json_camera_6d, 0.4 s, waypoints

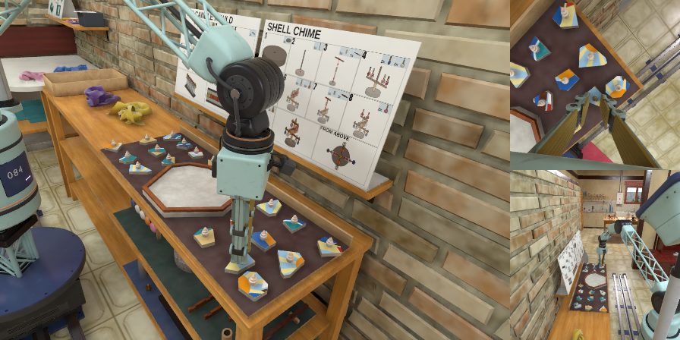R -29 164 669, -7 87 48, -18 46 -87, 27. Base. Camera 522, 7 -88 -48
{"arm": {"position": [-0.029, 0.164, 0.669], "rotation": [0.982, 0.144, -0.122, -0.176, 0.464, -0.868], "gripper": 0.027}, "base": [0.000, 0.000, 0.000]}

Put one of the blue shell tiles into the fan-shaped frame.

{"arm": {"position": [-0.029, 0.175, 0.675], "rotation": [0.982, 0.141, -0.124, -0.176, 0.463, -0.869], "gripper": 0.027}, "base": [0.000, 0.000, 0.000]}
